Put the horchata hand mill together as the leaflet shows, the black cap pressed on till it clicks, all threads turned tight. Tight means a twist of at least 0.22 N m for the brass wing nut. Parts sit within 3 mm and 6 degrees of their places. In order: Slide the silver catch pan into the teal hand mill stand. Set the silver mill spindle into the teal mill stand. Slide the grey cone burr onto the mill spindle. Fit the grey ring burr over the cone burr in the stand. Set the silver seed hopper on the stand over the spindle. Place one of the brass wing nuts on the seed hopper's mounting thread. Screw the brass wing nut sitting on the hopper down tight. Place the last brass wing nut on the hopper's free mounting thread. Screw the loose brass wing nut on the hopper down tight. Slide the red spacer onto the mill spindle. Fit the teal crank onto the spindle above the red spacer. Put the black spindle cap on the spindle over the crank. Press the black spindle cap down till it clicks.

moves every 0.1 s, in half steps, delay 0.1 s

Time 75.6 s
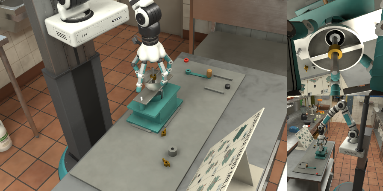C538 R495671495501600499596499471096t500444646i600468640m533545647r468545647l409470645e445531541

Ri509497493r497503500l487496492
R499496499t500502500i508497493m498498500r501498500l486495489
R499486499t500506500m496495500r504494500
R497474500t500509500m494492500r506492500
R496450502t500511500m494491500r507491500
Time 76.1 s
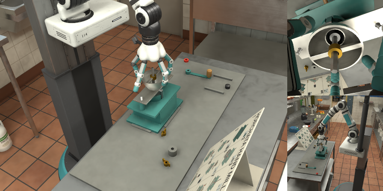C538 R495670495501600499596499471103t500440647i611464631m535548647r465548647l389464631e445531542

R497434497t500511500m493490500r507490500
R501440473500506500500t500511500i503499497m493490500r507490500
R504460443500512500500t500511500m493490500r507490500
R509488418501516499500t500511500m493490500r507490500
R510514405501520499500t500503499m498498499r502498499
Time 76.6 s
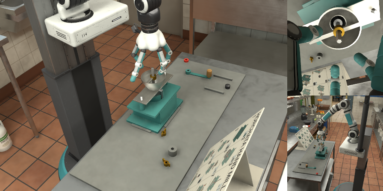C538 R495656489501600499594499467069t500457647i610464632m525534647r475534647l387463629e440528545

R509530402500526500500t500510497i501500499m495493497r505493497l502501502
R508538406500532500500t500502500i503499497m499498500r501498500l500501500
R507548413500536500500t500502501i503499497m499498501r501498501
R507558419499536501500t500501500i503499497m499498500r501498500l500500499
R506566423497530500500t500512495i499500500m493491496r507491496l505501504
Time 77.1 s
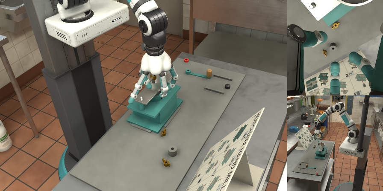C538 R499665464501600501582500443053t500465646i610464632m520528646r480528646l388464630e449539527

R505568425499522499500t500500501i503499497m499500500r501500500l499499499
R502570428499514499500t500504499i502499498m497497499r503497499l501500501
R500572429499510499500t500494503m503504502r497505502l497499498
R500572429499508499500i504499496
R502570431499508499500
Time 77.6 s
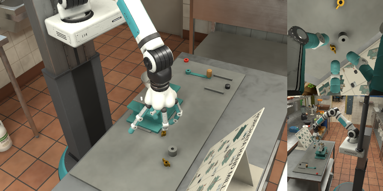C538 R500684442500600501570500428043t500470645i609464633m517524645r483524645l389464630e455559509

R502564439497506500500
R500556448497504500500i502499498
R500538465
R499522480499502499500
R500506492i504499496
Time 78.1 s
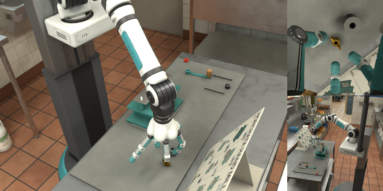C538 R501701427500600500566500425051t500466647i609464633m519527646r481528646l387463629e458579498

R499500499
hold
R499498501i503499498
hold
Ri503499497
